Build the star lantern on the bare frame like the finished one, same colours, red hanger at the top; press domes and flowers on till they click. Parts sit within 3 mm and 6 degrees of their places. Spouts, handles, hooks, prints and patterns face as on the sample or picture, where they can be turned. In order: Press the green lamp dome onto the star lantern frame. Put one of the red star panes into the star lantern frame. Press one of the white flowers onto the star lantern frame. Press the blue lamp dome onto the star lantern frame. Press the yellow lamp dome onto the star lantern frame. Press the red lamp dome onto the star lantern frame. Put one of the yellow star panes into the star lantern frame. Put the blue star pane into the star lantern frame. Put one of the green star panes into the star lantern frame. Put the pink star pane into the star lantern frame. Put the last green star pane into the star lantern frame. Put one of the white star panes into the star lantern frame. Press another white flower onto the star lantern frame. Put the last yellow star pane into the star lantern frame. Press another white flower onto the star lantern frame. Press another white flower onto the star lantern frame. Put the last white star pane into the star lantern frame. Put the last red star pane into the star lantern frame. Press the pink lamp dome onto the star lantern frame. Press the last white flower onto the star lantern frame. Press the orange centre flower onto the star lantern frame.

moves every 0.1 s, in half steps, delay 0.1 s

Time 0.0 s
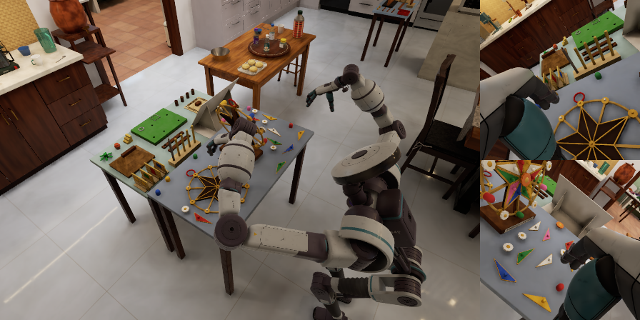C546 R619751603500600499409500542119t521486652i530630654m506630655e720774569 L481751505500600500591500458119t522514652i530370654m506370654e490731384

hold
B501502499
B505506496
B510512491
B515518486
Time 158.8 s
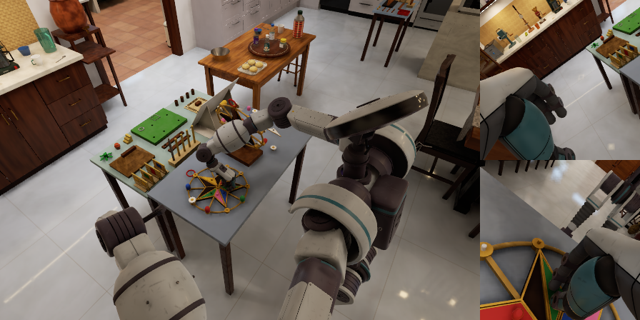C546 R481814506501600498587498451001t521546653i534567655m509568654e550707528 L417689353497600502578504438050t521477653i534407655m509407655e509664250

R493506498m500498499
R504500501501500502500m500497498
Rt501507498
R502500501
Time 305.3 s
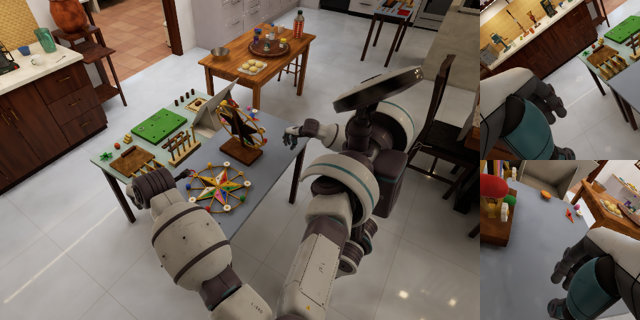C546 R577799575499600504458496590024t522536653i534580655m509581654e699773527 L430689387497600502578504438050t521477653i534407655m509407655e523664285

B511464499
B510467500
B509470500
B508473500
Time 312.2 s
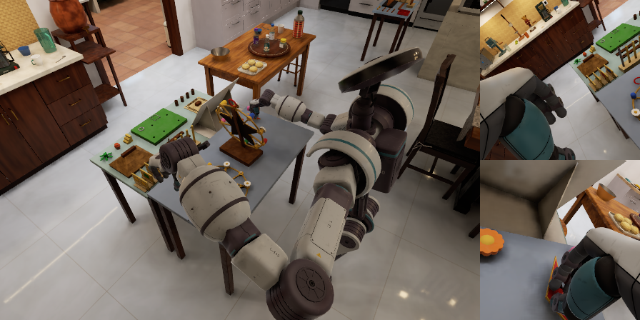C546 R528811664499600503458497590001t521545652i533567654m509565653e639770578 L439689411497600502578504438050t521477653i534407655m509407655e532664307

R555436419498500499500
R559444410e576514488
R559454403e575512484
R558462401e571512479
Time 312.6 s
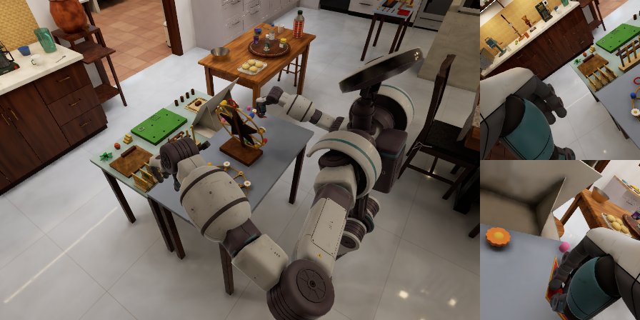C546 R539798647499600503458496591001t521545652i533567654m509565653e655773575 L440689410497600502578504438050t521477653i534407655m509407655e532664307

R555468398496500499500e564514475
R552478393
R549486390495500497500
R546490388
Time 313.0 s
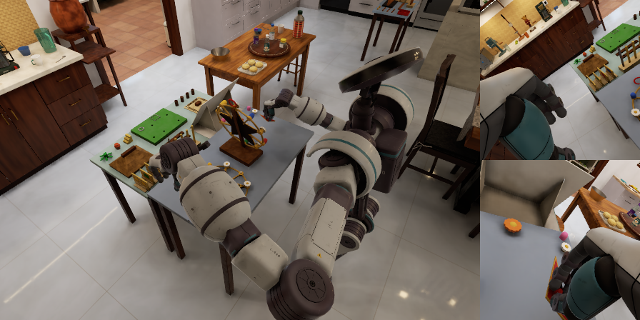C546 R550792627499600502458497591001t521545652i533567654m509565653e668777569 L440689411497600502578504438050t521477653i534407655m509407655e532664307

R541498386
R536508383
R532512382e539518457
R527516381
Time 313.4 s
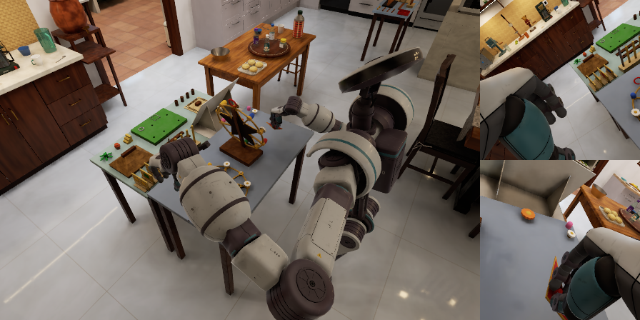C546 R558792603499600502458498591001t521545652i533567654m509565653e677781559 L440689411497600502578504438050t521477653i534407655m509407655e532664307

R522520383
R517524380498498499500
R510526380
R503526382499498498500e506524448
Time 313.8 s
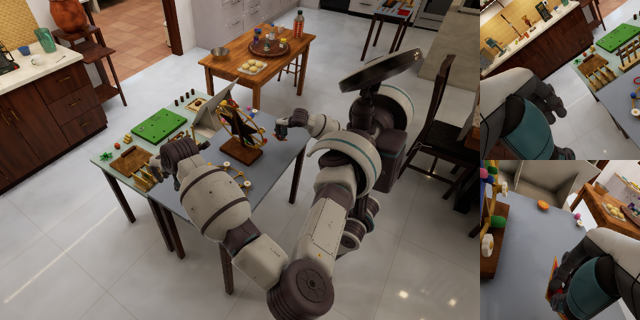C546 R563795580499600501457498590001t521545652i533567654m509565653e682785548 L440689411497600502578504438050t521477653i534407655m509407655e532664307

R495528383499496498500e497524449
R484526384500496500500e485526448
R474526385498496501500e473532443
R459520391500494500500e453532447
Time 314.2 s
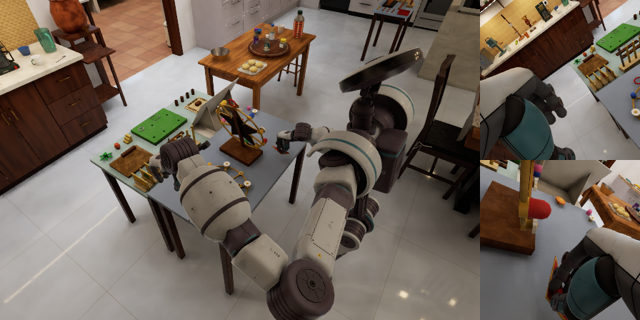C546 R562801555499600502455498589001t521545652i533567654m509565653e680791537 L440689411497600502578504438050t521477653i534407655m509407655e532664307

R445514397500492500500e438530452
R429508406500492500500e420530457
R417506416501492502500e409526460
R404502428502492501500e398522465
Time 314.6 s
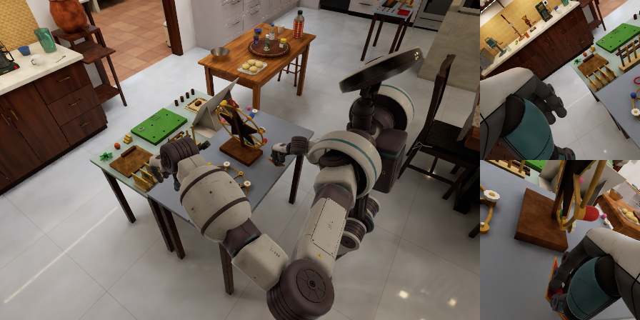C546 R550803535499600503451497587001t521545652i533567654m509565653e665797528 L440689410497600502578504438050t521477653i534407655m509407655e532664307

R396498439501492502500e392516467
R392496451501494502500e387510471
R389496458e388504473
R385496465501498502500e388496475
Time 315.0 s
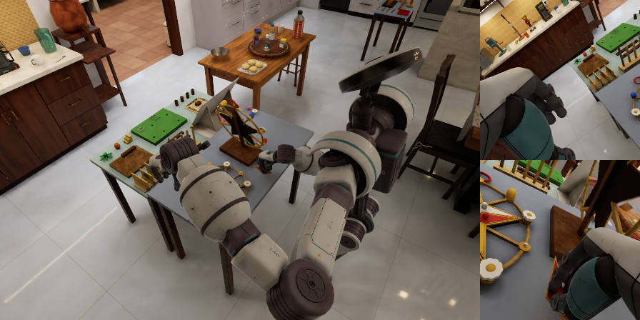C546 R528803522498600504447495584001t521545652i533567654m509565653e642799522 L440689410497600502578504438050t521477653i534407655m509407655e532664307

R383494470e390490474
R384498474e393486475
R383500478498502501500e395480475
R380500483498504501500e391470497
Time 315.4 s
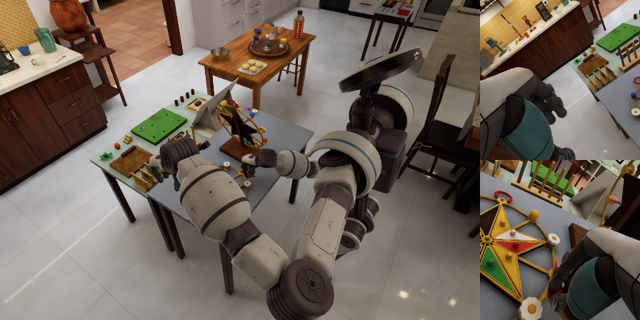C546 R505802516498600505446495584001t521545652i533567654m509565653e619796516 L440689411497600502578504438050t521477653i534407655m509407655e532664307

R379500486499506502500e387454533
R380506490499506502500e385440561
R381508491499508502500e386428565
R381512493498508501500e384420553
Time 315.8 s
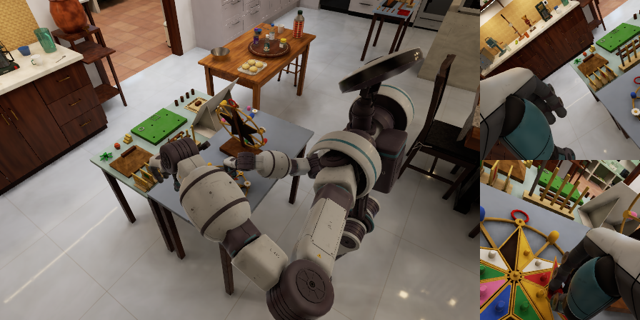C546 R480803513499600505450495586001t521545652i533567654m509565653e594785525 L440689410497600502578504438050t521477653i534407655m509407655e532664307

R385518492498508501500e389418541
R401524496498508501500e407424532
R424528497496506501500e430436525
R457530502e459454525
